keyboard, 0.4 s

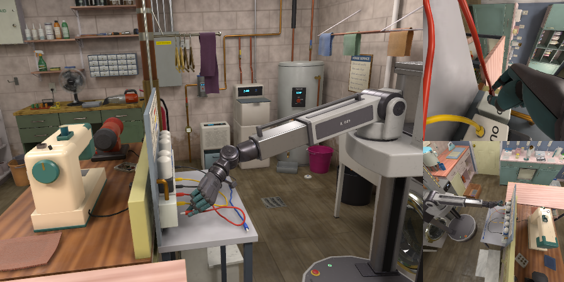R -88 512 891, -79 60 -10, 13 0 -99, 0, tips 13 40 122, 16 63 122, 7 33 70, -8 29 64, -17 31 56. Base. Camera 591, -1 30 96, 100 4 0

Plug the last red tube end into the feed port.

> a7 f1 w1 e4 l3
